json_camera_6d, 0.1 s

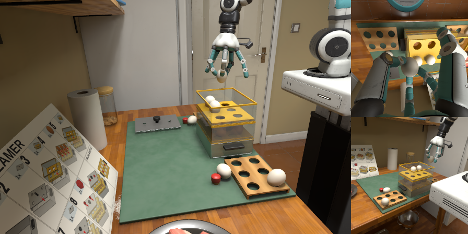R 187 -177 912, -9 97 21, -71 8 -70, 35, tips 0 -25 146, 90 -29 145, 15 21 146, -15 21 146, -100 -32 140. Base. Camera 459, -4 -92 -38
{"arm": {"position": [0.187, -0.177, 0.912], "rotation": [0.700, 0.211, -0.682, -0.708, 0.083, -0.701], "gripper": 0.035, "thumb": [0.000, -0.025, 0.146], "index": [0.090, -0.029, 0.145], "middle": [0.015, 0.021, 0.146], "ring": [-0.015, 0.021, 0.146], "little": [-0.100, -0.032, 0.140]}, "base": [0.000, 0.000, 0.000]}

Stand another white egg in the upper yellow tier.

{"arm": {"position": [0.180, -0.157, 0.871], "rotation": [0.579, 0.252, -0.775, -0.806, 0.033, -0.591], "gripper": 0.021, "thumb": [0.000, -0.015, 0.142], "index": [0.089, -0.029, 0.145], "middle": [0.010, 0.014, 0.142], "ring": [-0.010, 0.013, 0.142], "little": [-0.100, -0.032, 0.140]}, "base": [0.000, 0.000, 0.000]}
